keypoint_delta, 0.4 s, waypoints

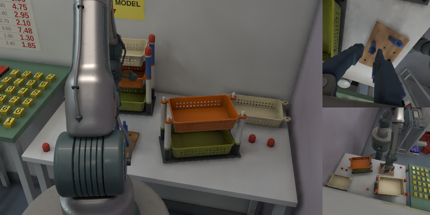R -156 725 972, 0 100 0, -3 0 -100, 33. Base. Camera 849, 1 59 81, 100 -1 0

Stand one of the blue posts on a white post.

R500550500500499500500500500 B500500500
